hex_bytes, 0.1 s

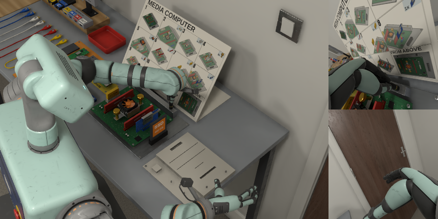R 195 1049 739, 34 34 87, 94 -11 -32, 81, tips 13 -10 103, 18 89 104, 3 90 105. L 38 1221 1231, 0 100 0, 10 0 -99, 2, tips 13 -32 105, 18 -47 106, 4 -46 105. Base. Camera 1306, 1 72 69, 100 -1 0

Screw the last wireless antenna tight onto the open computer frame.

8037F97FF8008008000008008008008008008008008008007F88047FE7FA80BA93FFF8017F37F4800800800800800800800800800
